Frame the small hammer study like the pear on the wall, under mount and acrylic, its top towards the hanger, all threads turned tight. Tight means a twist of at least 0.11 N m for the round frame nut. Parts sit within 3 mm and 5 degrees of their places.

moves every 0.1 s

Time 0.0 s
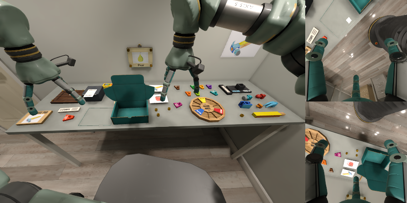C543 R520559328500600500401500517142t500418647i571541647m429541647e581514295 L413564316500600500599500483142t500582647i571459647m429459647e365530271

R501499499 L501498499
R501497499 L501497499
R501493499e498494501 L501492499e501493501
R501485498e499487501 L501485498e501486501
R501477498e499479501 L501476498e501478501
R501469498e498472500 L501469498e501472501
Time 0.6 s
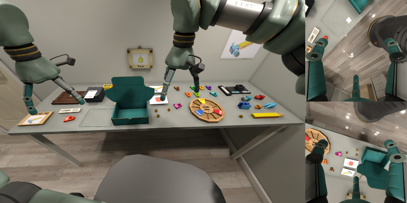C542 R523556337500600500402500518142t500418647i571541647m429541647e584513303 L416561326500600500598500482142t500582647i571459647m429459647e368529282

R501465498e498469500 L501465498e502469502
R501464499e497468500 L501464499e502467502
R501466499e498469500 L500466499e501468502
R501468499e498470501 L500467499e501469501
R501470498e499472501 L500470499e500470501
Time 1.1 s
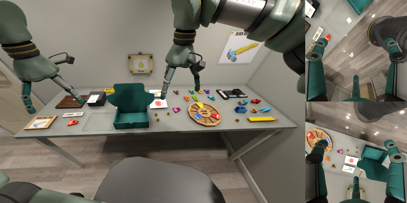C542 R526554332500600500402500518142t500418647i571541647m429541647e585510298 L418559321500600500598500483142t500582647i571459647m429459647e371526276

R501470498e499472501 L501470499e501470501
R501470498e499472501 L501470498e501470501
R501470499e498471501 L501469498e501470502
R501470499e499471501 L501469498e501470502
R501469499e499471501 L501469499e501470502
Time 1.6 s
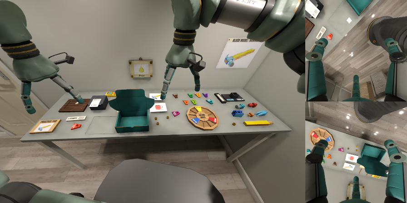C543 R521556334500600500402500518142t500418647i571541647m429541647e581513300 L413562322500600500598500483142t500582647i571459647m429459647e366530277

R501470498e499471501 L501470499e501470502
R501469498e499471501 L501469499e501470502
R501470498e499472502 L501470498e500470502
R501473498e500474503 L501473498e499472501
R501480498e500480503 L501479498e499478501
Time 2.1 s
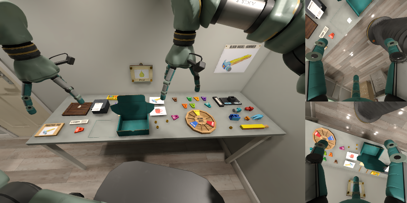C542 R524555334500600500402500518142t500418647i571541647m429541647e584512300 L416560322500600500598500483142t500582647i571459647m429459647e369528277

hold
R501495499
hold
hold
hold
hold
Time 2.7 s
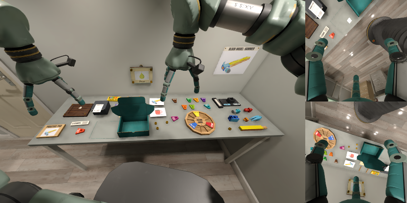C542 R522557331500600500402500518142t500418647i571541647m429541647e583513297 L415563319500600500598500482142t500582647i571459647m429459647e367529274

B501500499
B507500493
B516500484
B528501474
B537501465
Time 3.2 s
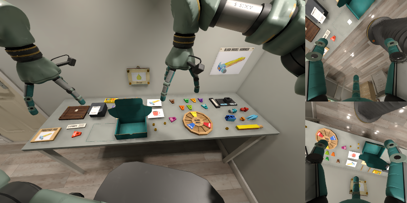C542 R528556334500600500402500519142t500418647i571541647m429541647e589512302 L420561324500600500598500482142t500582647i571459647m429459647e373528281

B545501457
B550500452
B553500450
B552499450
B549499452
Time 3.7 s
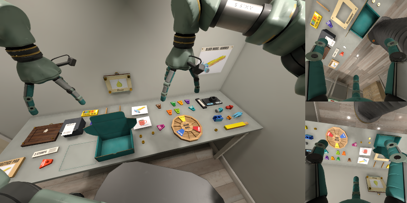C542 R526561335500600499402500521142t500418647i571541647m429541647e586516298 L418566327500600499598500479142t500582647i571459647m429459647e369531282

B544500457
B537501465
B527501474
B516500484
hold
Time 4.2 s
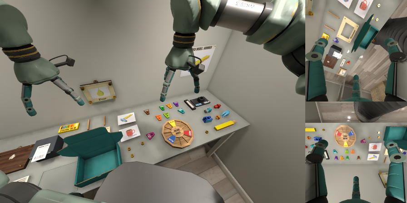C543 R522556332500600499402500517142t500418647i571541647m429541647e583511297 L414562320500600499599500483142t500582647i571459647m429459647e367528274

hold
hold
hold
hold
hold
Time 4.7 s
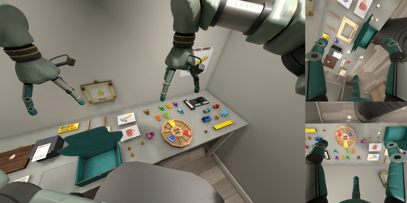C542 R522559333500600500402500519142t500418647i571541647m429541647e582515299 L414564322500600500598500482142t500582647i571459647m429459647e367531278

hold
hold
hold
R501498496 L503503500500499500500t500497500i498501500m502501500
R501499498 L506509507500498500500t500495500i496503500m504503500
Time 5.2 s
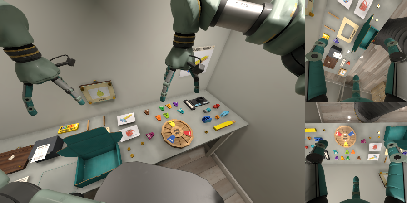C542 R522560333500600500402500518142t500418647i571541647m429541647e583516300 L415566322500600500599500483142t500581647i571459647m429459647e367532277

L510518515500497500500t500495500i496502500m504503500
L514525522500496500500t500496500i496502500m504502500
L518533528500495500500t500497500i496502500m504502500
L522539533501494500500t500497500i496502500m504502500
L525545538501493500500t500497500
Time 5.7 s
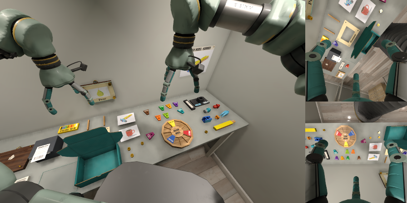C542 R523561334500600500402500518142t500418647i571541647m429541647e583516300 L420576330500600499599500488132t500574647i564463647m436463647e370533283

L527550541501492500500t500499501i497502501m503501501
L528553543501492500500t500491502i487508502m513507502
L528554543501491500500t500499501i497502501m503502501
L527555543501491499500t500492501i489506501m511507501
L526556542501491499500t500504498i507496498m493496498
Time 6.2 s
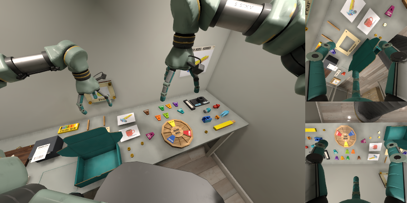C542 R523561334500600500402500518142t500418647i571541647m429541647e583516300 L429595346499600499600501498116t500569648i556468648m444468648e378538298

L524558541501491499500t500503498
L523560539501492500500
L521561538501492500500
L520562536501492500500
L518564535501491500500
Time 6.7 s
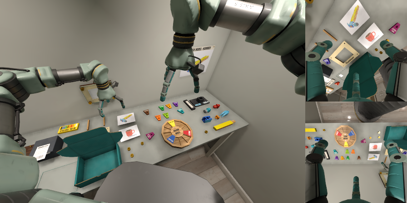C542 R522561333500600500402500518142t500418647i571541647m429541647e583516300 L438618362500600499600500509127t500572646i562464647m438464647e389547311

L517565533501491500500
L516566532501491500500
L515566531501491500500
L514563529501492500500
L513559527501492500500
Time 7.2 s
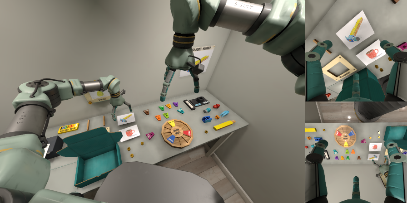C542 R522561333500600500402500518142t500418647i571541647m429541647e583516300 L443643374500600499598500521127t500572646i562464647m438464647e402562321

L511552523501493500500
L510544519501494500500
L508533514501496500500
L506524510501497500500
L504514506
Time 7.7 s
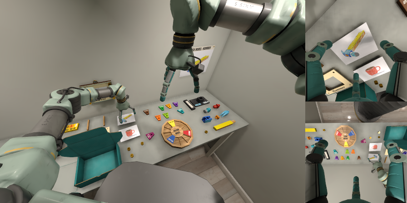C542 R522561333500600500402500518142t500418647i571541647m429541647e583516299 L447660382500600500596500528127t500572646i562464647m438464647e414573325

hold
hold
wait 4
L501497498
L501496497
hold
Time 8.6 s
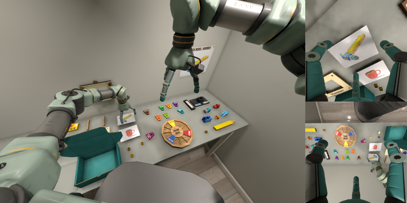C542 R522561333500600500402500518142t500418647i571541647m429541647e583516299 L447662383500600500596500529127t500572646i562464647m438464647e415575325

hold
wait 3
L501499498
L501500499
L501501499
L501503499
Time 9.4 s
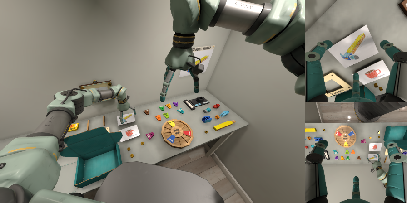C542 R522561333500600500402500518142t500418647i571541647m429541647e583516299 L447662383500600500596500529127t500572646i562464647m438464647e415575325

L501504499
L501505499
L502505499
L502506499500499500500
L502506499
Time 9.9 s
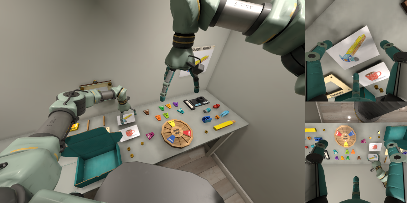C542 R522561333500600500402500518142t500418647i571541647m429541647e583516299 L447664383500600500596500529127t500572646i562464647m438464647e416576325

L501506499
L501506499
L501506499
L501506498
L501506498
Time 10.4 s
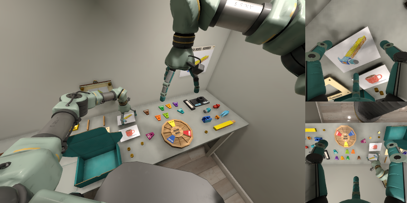C542 R522561333500600500402500518142t500418647i571541647m429541647e583516299 L448667383500600500596500530127t500572646i562464647m438464647e418579325

L501505498
L501504499
L501503499
L501502499
L501501498
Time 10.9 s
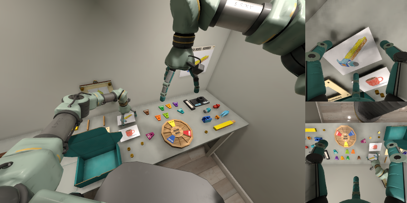C542 R522561333500600500402500518142t500418647i571541647m429541647e583516299 L448669383500600500595500530127t500572646i562464647m438464647e419580325

L501500498
hold
L501499498
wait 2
Lt500491500i495503500m505503500
Lt500485500i489506500m511506500
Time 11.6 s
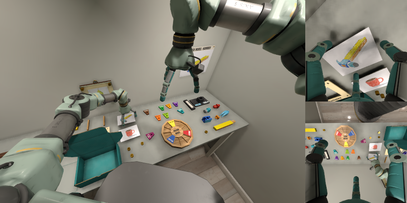C542 R522561333500600500402500518142t500418647i571541647m429541647e582516299 L448670383500600500595500530126t500570646i561465647m439464647e419580325

hold
Lt500493500i489506500m511506500
Lt500499500i499500500m500501500
Lt500505501i495503501m505503501
Lt500500501i490506500m510506500
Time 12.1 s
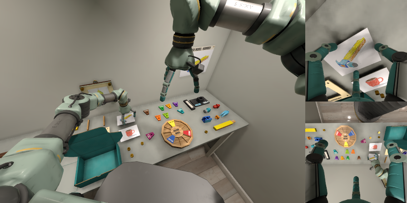C542 R522561333500600500402500518142t500418647i571541647m429541647e582516300 L448670383500600500596500530103t500559647i552470646m448470647e419580325

Lt500496501i486508500m514508500
Lt500491500i485508499m515508499
hold
hold
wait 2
L501497498
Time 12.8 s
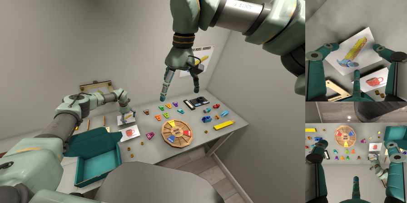C542 R522561333500600500402500518142t500418647i571541647m429541647e582516300 L448670383500600500595500530095t500554647i550474647m450474647e419580325

L501495498
L501489498
L501481498
L500471494
L499463488
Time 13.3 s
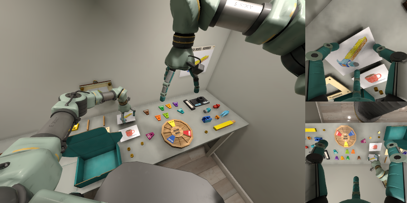C542 R522561333500600500402500518142t500418647i571541647m429541647e582516299 L448665383500600500596500530095t500555647i550475647m450475647e417578325

L498458476
L498456467
L497459462
L497463462
L497471468
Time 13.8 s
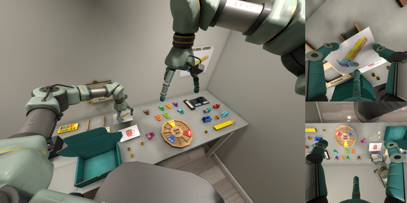C542 R522561333500600500402500518142t500418647i571541647m429541647e583516300 L447651373500600501596500530095t500555647i550475647m450475647e404567321

L499478475
L499486484
hold
hold
hold
hold
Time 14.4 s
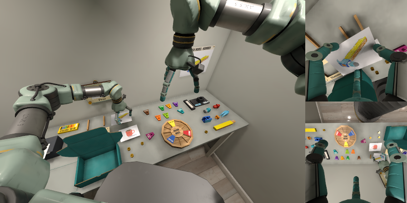C542 R522561333500600500402500518142t500418647i571541647m429541647e583516300 L446646367500600500595500530095t500555647i550475647m450475647e399564319

L501498499
B497505500
B493513500
B487524499
B481534499
B476543500
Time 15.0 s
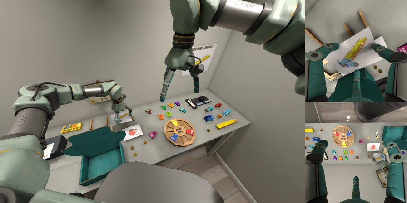C542 R522557334499600500402499518142t500418647i571541647m429541647e578512299 L445642368500600500596500529095t500555647i550475647m450475647e394559318

B472550500
B468556500
B466561499
B464563499
B464564499
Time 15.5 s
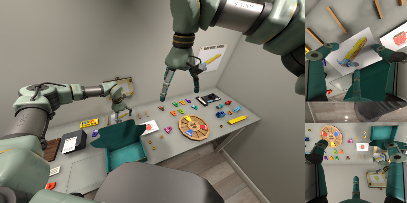C542 R516558332500600500402500518142t500418647i571541647m429541647e576513298 L440643366500600500595500530095t500555647i550475647m450475647e393561318

B464563499
B466562499
B468557499
B471551500
B475544500
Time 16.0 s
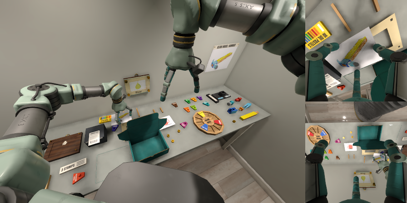C542 R520557332500600500402500518142t500418647i571541647m429541647e581512298 L444642366501600500596499529095t500555647i550475647m450475647e398560318

B480536500
B486526499
B491516500
hold
L503498499500500501500
